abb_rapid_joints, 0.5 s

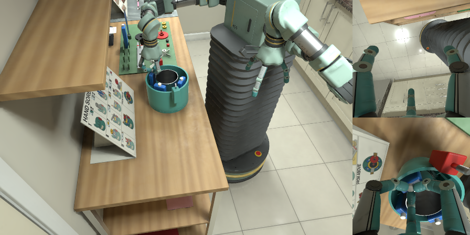R joints 84 23 -77 92 -141 125 49, 527 -87 1024, 2 -1 -100, -91 42 -2, 11, tips 0 -15 131, 11 6 129, -11 7 130. L joints 100 74 -57 133 -127 161 -92, 276 347 1188, 0 0 -100, 1 -100 0, 142, tips 0 82 147, 71 -41 147, -71 -41 147. Torso joints 420. Base. Camera 858 827 1780, -29 -60 -75, -89 46 -3
T_ROB_R: MoveAbsJ [83.8,22.6,-77.2,91.9,-140.8,124.8,48.9], vmax, fine, tool0;
T_ROB_R: g_MoveTo 11.1;
T_ROB_R: Set_thumb [0.0,-14.6,130.8];
T_ROB_R: Set_index [11.1,6.3,129.5];
T_ROB_R: Set_middle [-11.4,6.8,129.5];
T_ROB_L: MoveAbsJ [100.5,73.6,-57.4,133.1,-127.0,160.6,-91.8], vmax, fine, tool0;
T_ROB_L: g_MoveTo 142.1;
T_ROB_L: Set_thumb [0.0,82.1,146.8];
T_ROB_L: Set_index [71.1,-41.2,146.5];
T_ROB_L: Set_middle [-71.3,-41.1,146.7];
Set_torso [420.0];
Set_base [0.0,0.0,0.0];

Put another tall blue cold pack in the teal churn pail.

T_ROB_R: MoveAbsJ [85.0,22.6,-77.0,91.0,-139.4,125.7,47.8], vmax, fine, tool0;
T_ROB_R: g_MoveTo 20.4;
T_ROB_R: Set_thumb [0.0,-20.3,131.2];
T_ROB_R: Set_index [16.3,9.5,130.4];
T_ROB_R: Set_middle [-16.1,9.5,130.4];
T_ROB_L: MoveAbsJ [100.6,73.6,-57.5,133.2,-127.0,160.7,-91.9], vmax, fine, tool0;
T_ROB_L: Set_thumb [0.0,82.2,147.0];
T_ROB_L: Set_index [71.1,-41.1,146.6];
T_ROB_L: Set_middle [-71.2,-41.0,146.8];
Set_base [0.0,-0.2,0.0];
